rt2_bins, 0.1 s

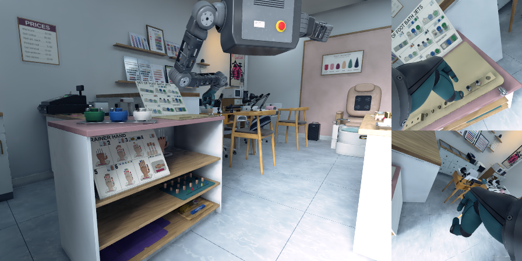R 544 -333 1260, 1 0 -100, 100 -1 1, 11, tips 17 29 107, 17 65 108, 7 44 74, -10 40 66. L 494 75 872, -1 1 -100, -82 -57 0, 17, tips 15 -25 124, 15 -69 126, 6 -44 74, -10 -40 66. Base. Camera -900 531 916, 96 -25 -15, -25 -97 0

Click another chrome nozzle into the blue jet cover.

0 128 128 128 128 128 128 226 128 128 128 128 128 128 128 128 128 128 128 128 129 126 122 128 128 128 210 128 128 128 128 128 128 128 128 128 128 128 128 128 128 128
